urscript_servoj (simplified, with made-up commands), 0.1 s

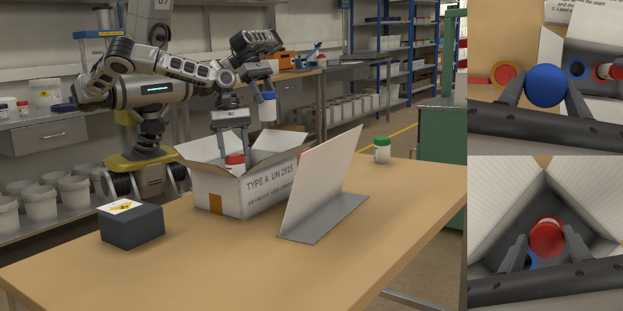R joints 116 -3 -122 74 -76 69 -88, 530 23 159, 34 -13 -93, -35 -94 0, 56. L joints 145 60 -120 129 -88 80 73, 408 245 279, 49 8 -87, 16 -99 0, 56. Torso joints 350. Base. Camera 1532 -648 455, -81 54 -24, 57 82 -7
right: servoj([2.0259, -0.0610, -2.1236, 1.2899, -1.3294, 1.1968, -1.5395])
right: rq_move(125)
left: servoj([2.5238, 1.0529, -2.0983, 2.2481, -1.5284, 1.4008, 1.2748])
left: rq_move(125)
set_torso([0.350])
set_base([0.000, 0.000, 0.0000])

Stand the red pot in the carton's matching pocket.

right: servoj([1.9886, -0.0676, -2.1440, 1.2885, -1.3520, 1.1667, -1.5244])
right: rq_move(149)
left: servoj([2.5219, 1.0490, -2.0967, 2.2393, -1.5261, 1.4004, 1.2696])
left: rq_move(148)
set_base([0.000, 0.000, 0.0004])
